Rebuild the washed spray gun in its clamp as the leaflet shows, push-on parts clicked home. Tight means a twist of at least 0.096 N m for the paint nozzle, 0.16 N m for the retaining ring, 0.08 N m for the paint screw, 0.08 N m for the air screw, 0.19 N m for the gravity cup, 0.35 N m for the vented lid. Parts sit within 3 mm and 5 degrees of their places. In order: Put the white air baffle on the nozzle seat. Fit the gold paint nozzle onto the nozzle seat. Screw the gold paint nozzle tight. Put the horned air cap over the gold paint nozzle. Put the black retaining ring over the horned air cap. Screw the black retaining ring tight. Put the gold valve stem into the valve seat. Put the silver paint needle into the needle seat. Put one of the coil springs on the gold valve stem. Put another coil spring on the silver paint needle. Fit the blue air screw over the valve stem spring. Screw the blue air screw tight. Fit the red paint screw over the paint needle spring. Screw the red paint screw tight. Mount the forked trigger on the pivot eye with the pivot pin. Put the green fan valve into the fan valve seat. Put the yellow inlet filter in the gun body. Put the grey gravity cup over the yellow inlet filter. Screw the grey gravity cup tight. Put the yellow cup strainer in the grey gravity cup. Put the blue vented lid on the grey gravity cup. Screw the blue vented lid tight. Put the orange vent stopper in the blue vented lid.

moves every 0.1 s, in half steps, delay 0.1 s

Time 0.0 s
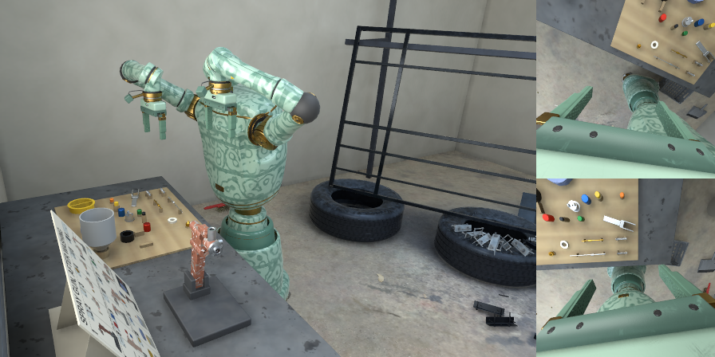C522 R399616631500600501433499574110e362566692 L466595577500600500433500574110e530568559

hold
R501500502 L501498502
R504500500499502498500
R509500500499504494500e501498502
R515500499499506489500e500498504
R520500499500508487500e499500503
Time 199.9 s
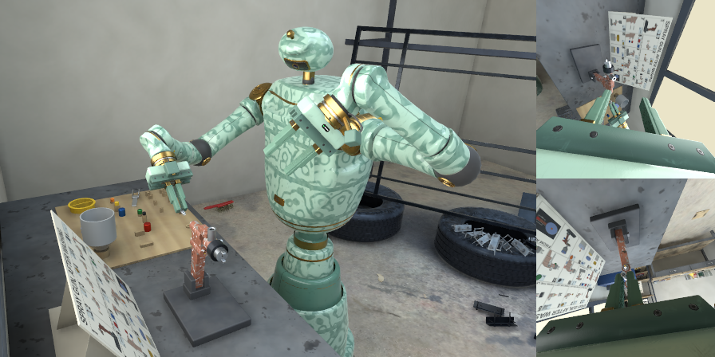C522 R451624494542563435584499554007e445618594 L507570446429571496431430479052e604573460

hold
hold
R500498500e480480513
Re459460524
Re453450527
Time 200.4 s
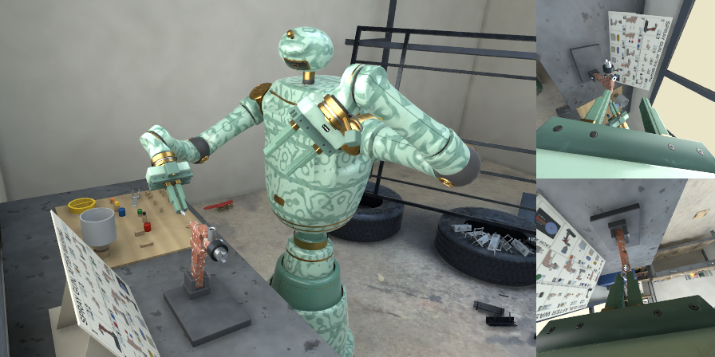C522 R451624494542564435584499554007e441614597 L507570446429571496432430479052e604573460

R499498503e459446524
Re464442521
R500496500498500501500e468440517
Re474438514
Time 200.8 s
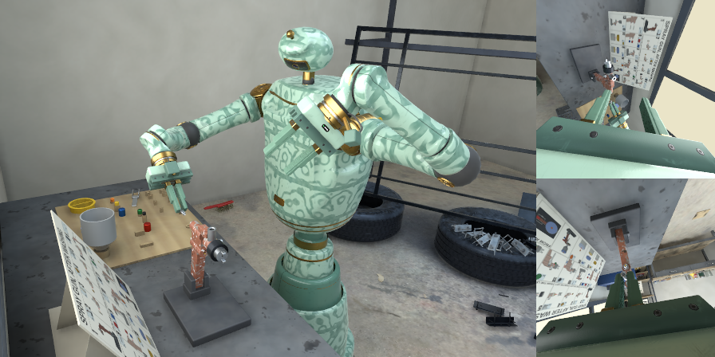C522 R451624494542564435584499554007e433601601 L507570446429571496432430479052e604573460

Re478436510
Re483438507
Re488444504
R498496501
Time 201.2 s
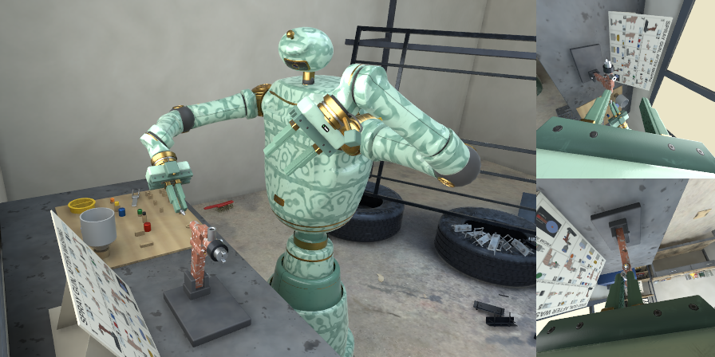C522 R451625494542563435584499554007e429588603 L507570446429571496431430479052e604573460

hold
hold
hold
R512500484
R523500467
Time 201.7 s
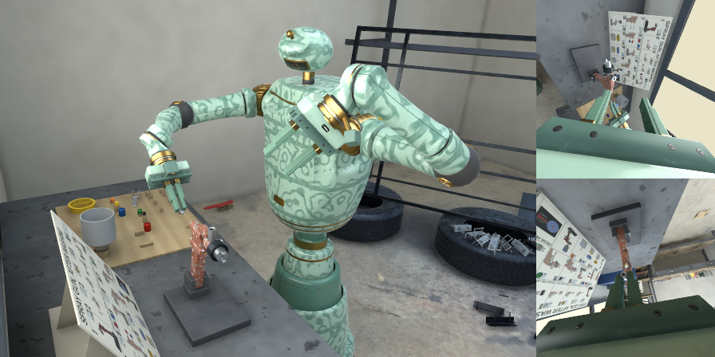C522 R451624494542564435584499554007e429587601 L507570447429571496431430479052e604573460

R526500459e518492461
R523500463
R516500478
hold
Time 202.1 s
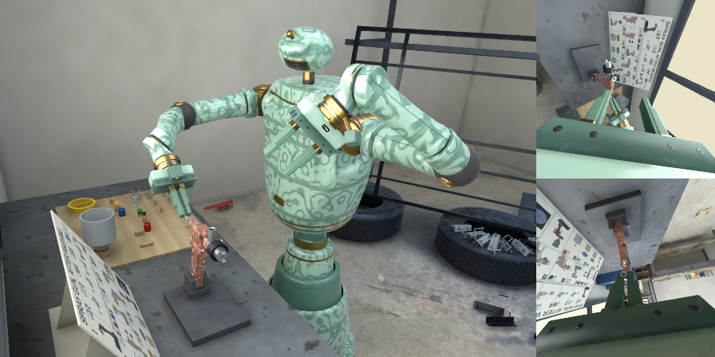C522 R456625486542564436584499554007e433586594 L507570446429571496431430479052e604573460

hold
hold
R501498497
hold
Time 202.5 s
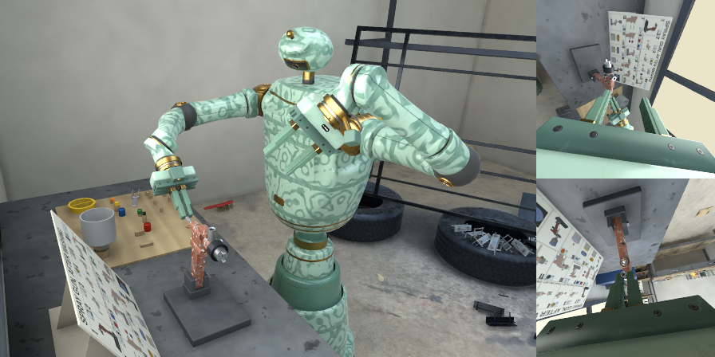C522 R456625485542564435584499554007e433586593 L507570446429571496431430479052e604573460

R503500494499502503500
R505500493
R507498492500500500500
R505498493
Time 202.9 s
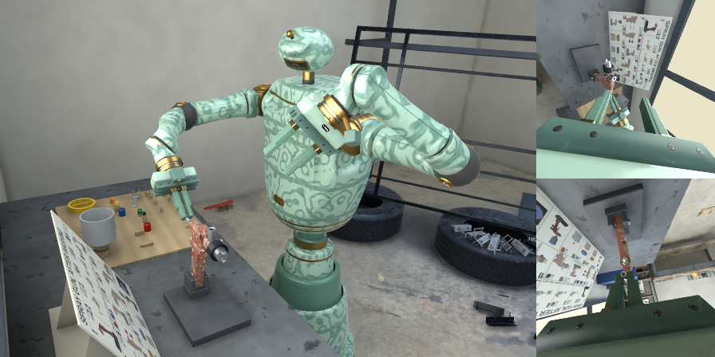C522 R457625484541564435585500553007e434586592 L507570446429571496431430479052e604573460

hold
R502500499
hold
hold
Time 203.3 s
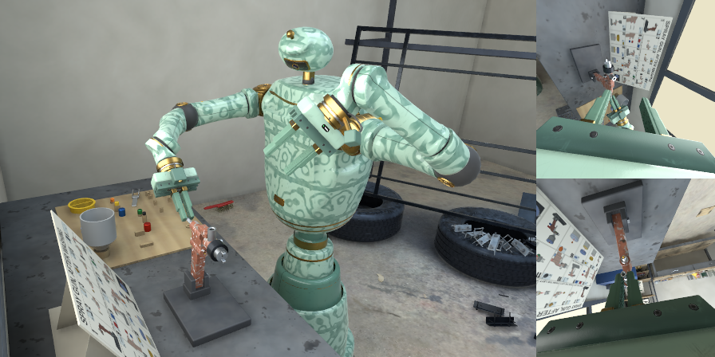C522 R458625483541564435585500553007e434586591 L507570446429571496431430479052e604573460

R502498499
R503496496
R506498494
R507498492
R507498492
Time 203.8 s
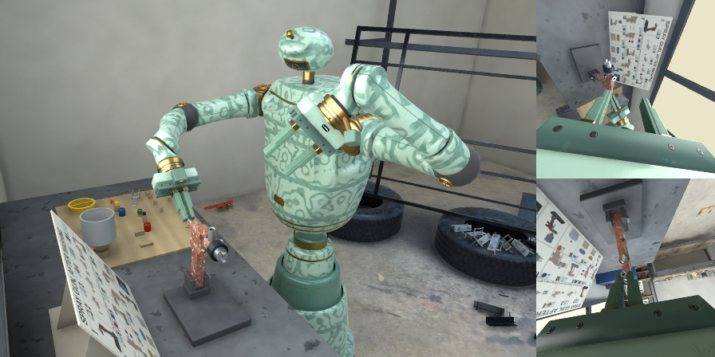C522 R459625481541564435585499553007e435586590 L507570446429571496431430479052e604573460

R505498493
R504500495
hold
hold
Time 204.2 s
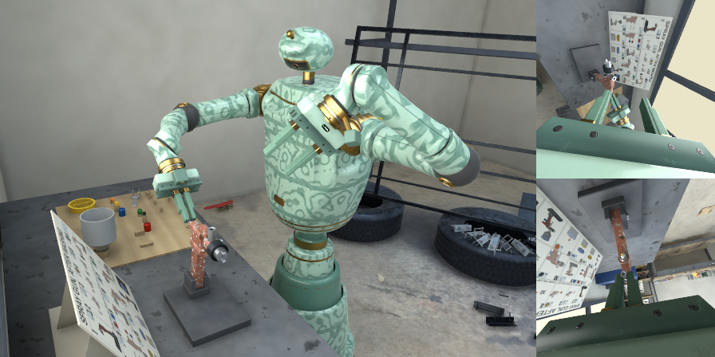C522 R459624480541564435585500553007e436586589 L507570446429571496431430479052e604573460

R500500500
hold
hold
R503500496
R504500495
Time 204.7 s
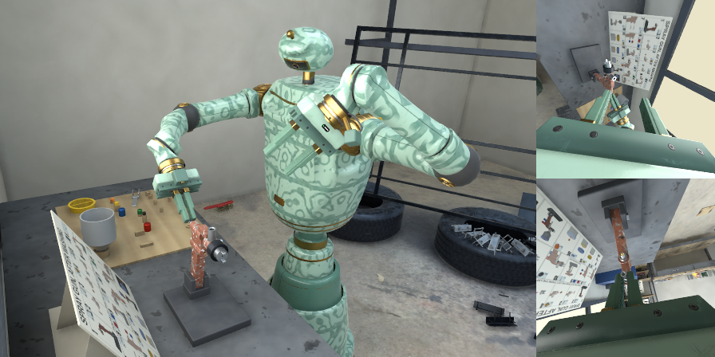C522 R459624480541564435585500553007e436586588 L507570447429571496431430479052e604573460

R504500495
R504500495
hold
hold
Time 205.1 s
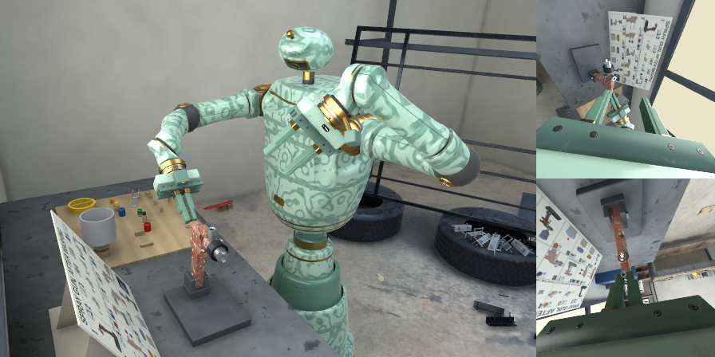C522 R460624479541564435585500553007e437586588 L507570446429571496431430479052e604573460

hold
R503500496
R505500493
hold
hold
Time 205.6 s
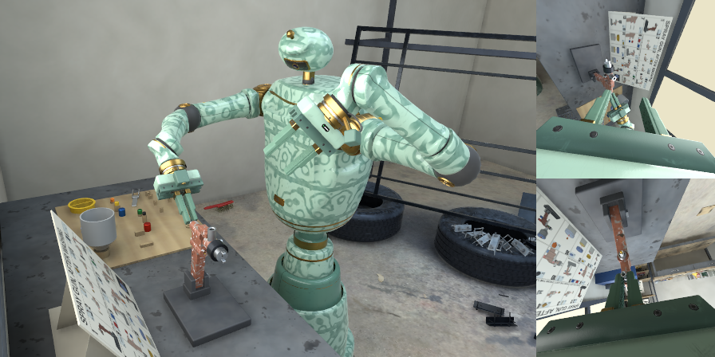C522 R461624478541564435585500553007e437586587 L507570447429571496431430479052e604573460

R502500499
hold
R502500499500500500510
R502500499500500500508
R500500500
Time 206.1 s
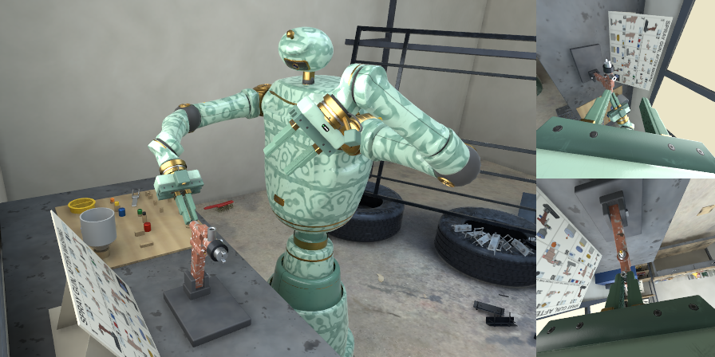C522 R461624478542564435585499553017e437586586 L507570447429571496431430479052e604573460

hold
R497498504
R491500514
R485504524
